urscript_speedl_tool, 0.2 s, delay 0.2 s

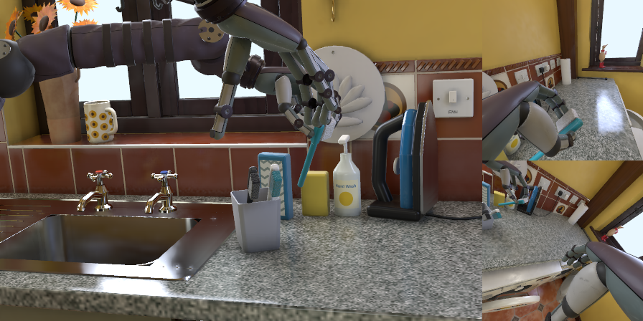R 21 140 815, 0 100 0, 88 0 47, 114, tips 15 -24 137, 21 109 141, 4 109 141, -13 110 136, -28 111 118. L 126 220 1197, 40 80 -44, -90 24 -37, 32, tips 15 -22 139, 23 -68 140, 6 -68 139, -9 -37 58, -23 -35 52. Camera 470, -2 22 97, 100 7 0

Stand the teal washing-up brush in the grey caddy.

speedl(in_tool([0.000, 0.000, 0.000, 0.00, 0.00, 0.00]), a=5) # right
rq_move(0) # right
set_thumb([0.000, 0.000, 0.000]) # right
set_index([0.000, 0.000, 0.000]) # right
set_middle([0.000, 0.000, 0.000]) # right
set_ring([0.000, 0.000, 0.000]) # right
set_little([0.000, 0.000, 0.000]) # right
speedl(in_tool([-0.036, 0.016, -0.158, 0.17, 0.46, -0.53]), a=5) # left
rq_move(218) # left
set_thumb([0.000, 0.000, 0.000]) # left
set_index([0.000, 0.000, 0.000]) # left
set_middle([0.000, 0.000, 0.000]) # left
set_ring([0.000, 0.000, 0.000]) # left
set_little([0.000, 0.000, 0.000]) # left
